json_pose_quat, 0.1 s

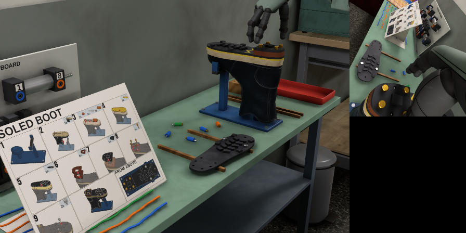R 681 277 1107, 4 6 -100, -44 90 4, 111, tips 19 -8 148, 30 120 151, 8 124 150, -14 48 79. Base. Camera -833 780 1453, 92 -11 -38, -12 -99 0
{"arm": {"position": [0.681, 0.277, 1.107], "rotation": [0.024, -0.223, 0.974, 0.026], "gripper": 0.111, "thumb": [0.019, -0.008, 0.148], "index": [0.030, 0.120, 0.151], "middle": [0.008, 0.124, 0.150], "ring": [-0.014, 0.048, 0.079]}, "base": [0.000, 0.000, 0.000]}

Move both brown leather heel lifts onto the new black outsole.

{"arm": {"position": [0.681, 0.276, 1.100], "rotation": [0.028, -0.253, 0.967, 0.026], "gripper": 0.098, "thumb": [0.019, -0.001, 0.148], "index": [0.031, 0.113, 0.150], "middle": [0.008, 0.117, 0.150]}}
